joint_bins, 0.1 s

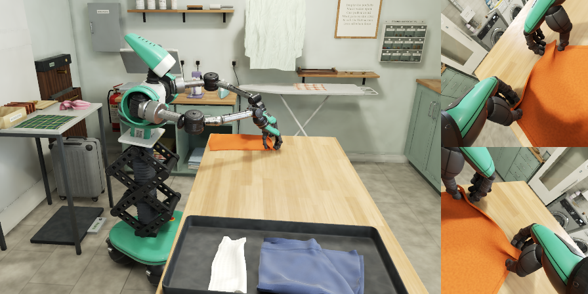R joints 87 18 -75 55 65 -59 15, 707 -70 163, -3 -2 -100, 93 37 -4, 35, tips 15 22 124, 21 72 125, 4 73 125, -13 70 122, -28 73 110. L joints 106 25 -109 64 91 -45 19, 692 103 166, -3 2 -100, -92 38 4, 15, tips 15 -30 125, 21 -58 126, 4 -62 125, -13 -60 122, -28 -65 109. Torso joints 218. Base. Camera 672 -1921 879, -12 92 -37, 99 13 0

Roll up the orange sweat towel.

128 128 128 128 128 128 128 17 128 128 128 128 128 128 128 128 128 128 127 128 128 127 128 128 128 128 128 128 128 128 14 128 127 128 128 130 128 128 129 128 128 129 128 128 129 128 128 128 128 128
